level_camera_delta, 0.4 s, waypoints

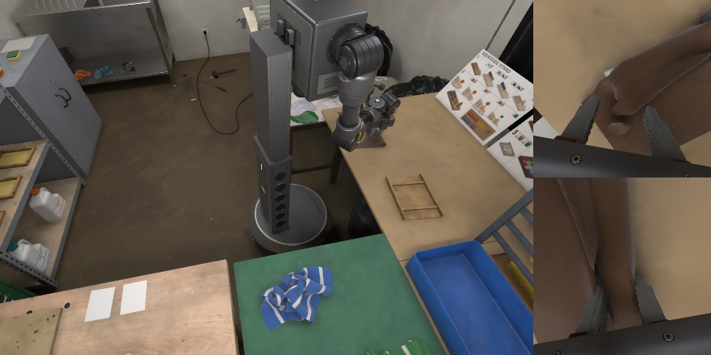R 519 1007 1092, -1 100 8, 100 1 9, 31. L 489 968 1253, 20 98 -10, -65 6 -76, 54. Base. Camera 1864, -3 77 63, 100 4 0

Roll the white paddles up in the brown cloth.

R500500500500500500496 L502500497502512501506 B500500500
